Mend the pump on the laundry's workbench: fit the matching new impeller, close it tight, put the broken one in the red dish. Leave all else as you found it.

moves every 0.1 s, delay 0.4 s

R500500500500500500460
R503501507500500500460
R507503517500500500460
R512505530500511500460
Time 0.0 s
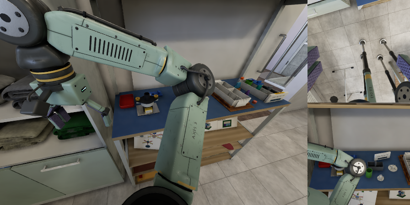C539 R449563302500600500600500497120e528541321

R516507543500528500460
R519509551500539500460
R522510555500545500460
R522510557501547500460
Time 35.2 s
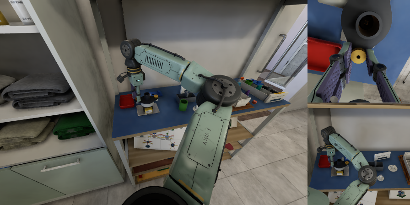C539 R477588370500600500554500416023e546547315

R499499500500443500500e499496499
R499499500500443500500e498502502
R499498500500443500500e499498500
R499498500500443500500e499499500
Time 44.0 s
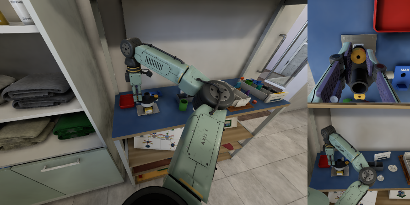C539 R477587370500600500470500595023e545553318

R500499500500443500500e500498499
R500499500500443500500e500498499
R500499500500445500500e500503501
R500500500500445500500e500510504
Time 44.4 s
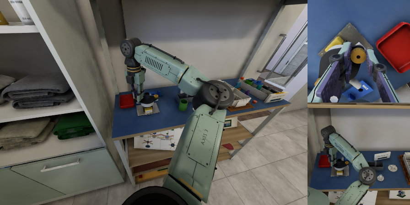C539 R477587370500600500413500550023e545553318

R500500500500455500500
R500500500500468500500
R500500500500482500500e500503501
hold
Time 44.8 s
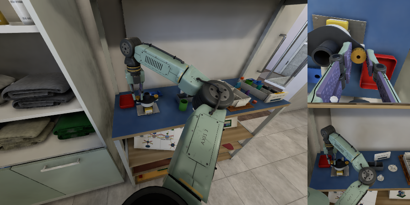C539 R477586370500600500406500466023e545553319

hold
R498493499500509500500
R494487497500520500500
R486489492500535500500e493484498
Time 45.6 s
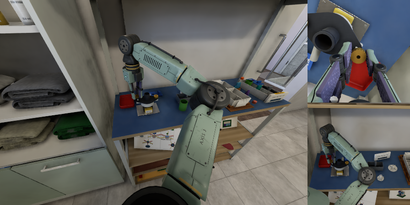C539 R475583369500600500420500440023e544554320

R486519492500557501500e498490496
R491523494500555501500e501505502
R495526496500556501500e503510503
R498527499500556500500e504515505
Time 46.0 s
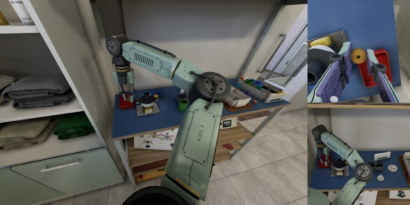C539 R466584364501600500400501506024e540546319

R500526500500556500500e504511503
R499525500500551500500e503506501
R500522500500544500500e503513504
R500519500500528500500e504515504
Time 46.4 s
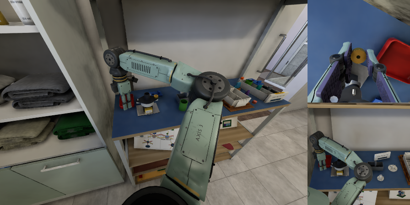C539 R461595361500600500449500586024e540546319

R500515500500511500500
R500508500
hold
hold
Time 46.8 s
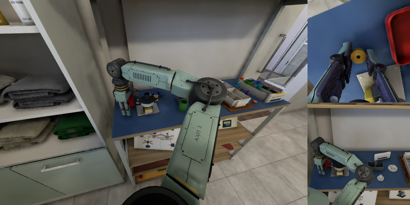C539 R461606361500600500517500599023e541552320

hold
hold
R500501500
R500502500
R500503500
R500500500
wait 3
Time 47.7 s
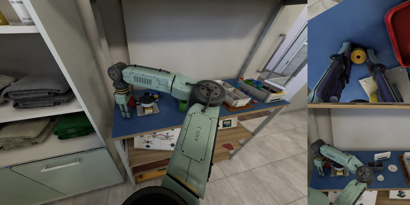C539 R461609362500600500522500598024e542554321

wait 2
R500500500500500500510
R500498500500500500508
R500490500500501500500
R500479500500506500500
R500471500500523500500
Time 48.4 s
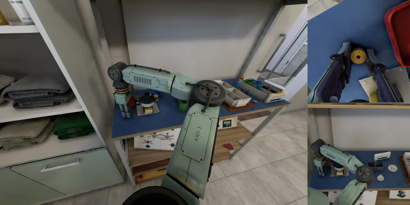C539 R461609361500600500522500598024e542554321

R500466500500540500500e495484496
R501464500500549500500e495482494
R501464501500551500500e494483495
R506465502500552500500e496485495
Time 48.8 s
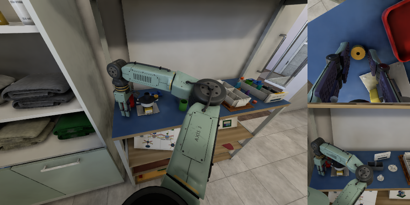C539 R461604361500600500525500597032e541552320

R512467504500553500500e500489494
R520473507500553500500e505492492
R527482510500552500500e509489488
R532489512500553500500e513496490
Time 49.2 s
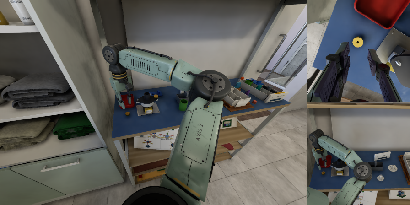C539 R462589362500600500581500558032e539544318

R534496513500552500500e514500491
R535500514499552500500e514496488
R536500513500553500500e514501491
R535500512500552499500e513502492
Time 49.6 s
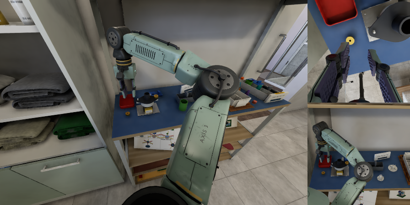C539 R470577364500600500598500481032e541539314

R534503513500552500500e511496489
R533507513500552500500e511501491
R531511511500552500500e512508495
R522515508500542500500
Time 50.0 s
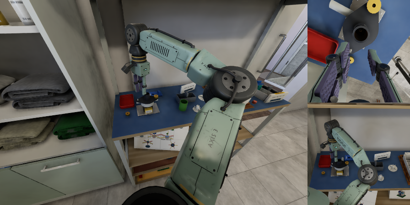C539 R485575370500600500555500416032e548540310

R511516504500530499500
R503510501500516499500
hold
hold
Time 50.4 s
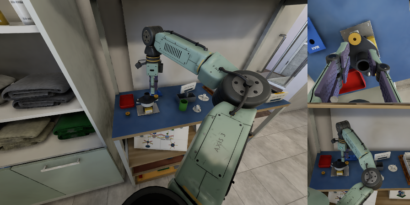C539 R499577375500600500488500401032e553541306

hold
hold
R500505500500508500500
R500511500500515500500
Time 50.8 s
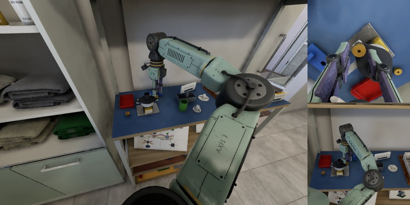C539 R503583377500600500451500413032e555542305

R500514499500512500500
R500512499500505500500
R500507500
hold
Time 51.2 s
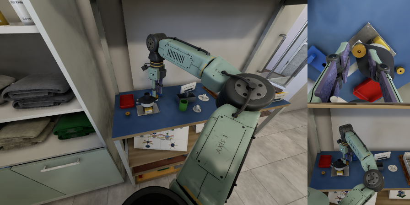C539 R503584377500600500448500415032e555542305

hold
R500500500500500500482
hold
hold
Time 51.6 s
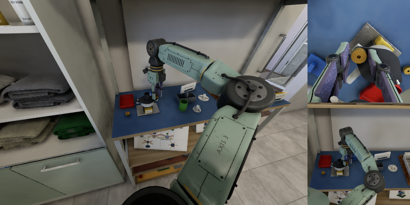C539 R503589376500600500438500421032e556543305

hold
R500500500
hold
hold
hold
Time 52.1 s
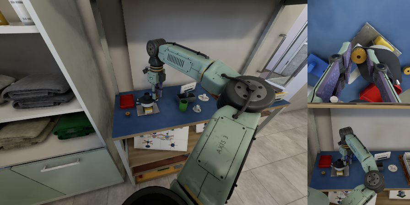C539 R503589376500600500438500421025e556543305

hold
hold
R500500500501494500500e500498499
R500500500501487500500
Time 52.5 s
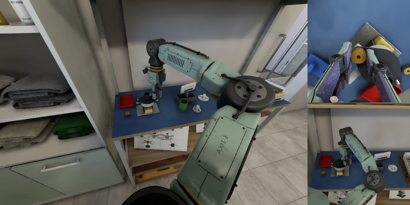C539 R503589376500600500438500421024e556543305

R500500500500480500500
R500500500500473500500
R500500500500461500500e502509504
R500500500500450500500
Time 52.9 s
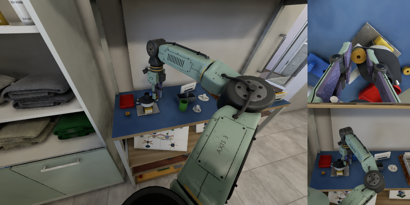C539 R503589376500600500441500419023e556543305

R500500500500445500500e502513505
R500500500500445500500
R500500500500445500500e501513505
R500500500500444500500
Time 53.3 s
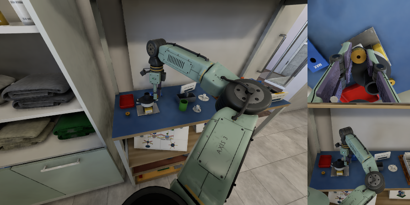C539 R503589376500600500480500402023e557546306

R500500500500444500500e501508503
R500500500500444500500e500497499
R500500500500445500500e500498499
R500500500500445500500
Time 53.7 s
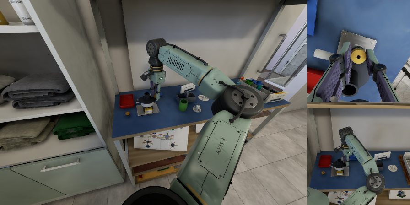C539 R503588376500600500550500414023e557552309

R500500500500444500500e500499500
R500500500500444500500e500495498
R500500500500444500500e500501501
R500500499499444500500e500498499
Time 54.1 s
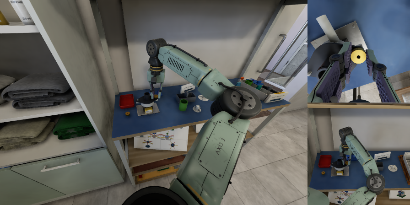C539 R503588377500600500600500491023e557553309

R500500499500444500500e499497500
R500500499500444500500e499500501
R500500500500445500500e499498500
R500500500500445500500e499501502
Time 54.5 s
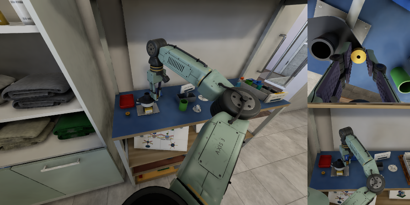C539 R503588376500600500573500568023e558554309

R500500500500444500500e500505502
R500500500500445499500e499496499
R500500500500443499500e500498499
R501500500500444500500e500502501
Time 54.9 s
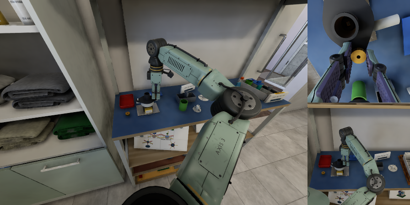C539 R503588376500600500497500600023e557553309

R501500500500444500500e500498499
R500500500500444500500e500500500
R500500500500444500500
R500500500500446500500e500509504
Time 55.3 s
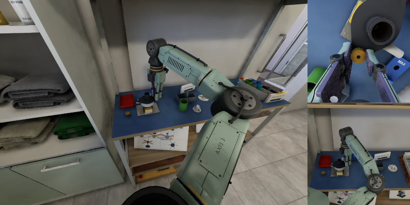C539 R503588376500600500431500572023e557553309

R500500500500459500500
R500500500500473500500
R500500500500486500500
hold
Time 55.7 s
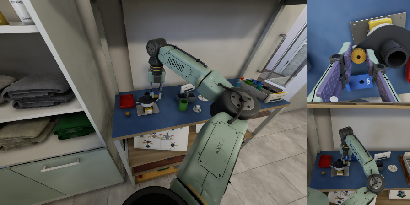C539 R503588376500600500401500484023e557555310

hold
R500500500500500500510
R500500500500500500507
hold
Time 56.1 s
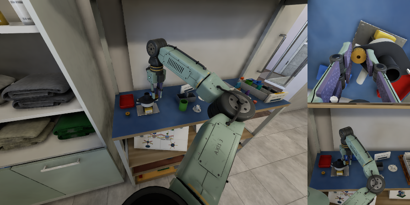C539 R503588376500600500418500443023e557558311

hold
R500500500500504500500
R500500500500525500500e500493497
R500500500500547500500
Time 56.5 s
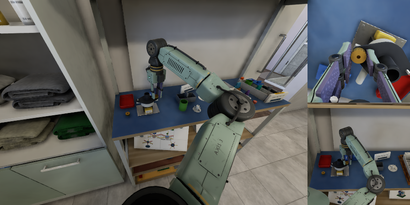C539 R503588376500600500418500443025e557558311

R501499500500557500500e500488495
R501500501500558500500
R501500500500559500500e499486495
R500500500500558500500
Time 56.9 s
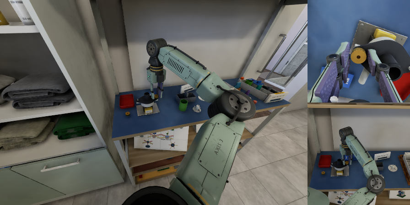C539 R503588376500600500410500457031e557556310

R500500500500557500500e498485494
R499500500500558500500
R500499500500560500500e497484493
R500500500500559500500e499491496
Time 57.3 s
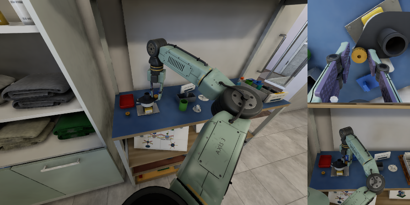C539 R503588376500600500409500542031e557551308

R501500500500559500500
R500500500500558500500e500502501
R500500500500558500500
R500500500500558500500e500499499
